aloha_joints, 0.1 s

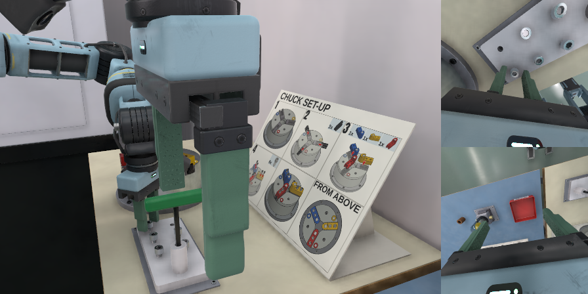R joints 4 113 16 125 -66 85 -142, 312 -388 300, 0 0 -100, 0 100 0, 110. L joints 93 24 -108 113 -105 73 49, 339 66 42, 0 0 -100, -69 -72 0, 32. Torso joints 510. Base. Camera 255 -598 413, 34 89 -31, 93 -36 -2
[1.617, 0.413, -1.890, 1.981, -1.828, 1.282, 0.857, 0.29, 0.066, 1.967, 0.278, 2.181, -1.153, 1.478, -2.476, 1.00, 0.510, 0.000, 0.000, 0.000]

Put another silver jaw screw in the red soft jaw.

[1.617, 0.413, -1.890, 1.981, -1.828, 1.283, 0.855, 0.23, 0.066, 1.967, 0.278, 2.181, -1.153, 1.478, -2.476, 1.00, 0.510, 0.000, 0.000, 0.000]
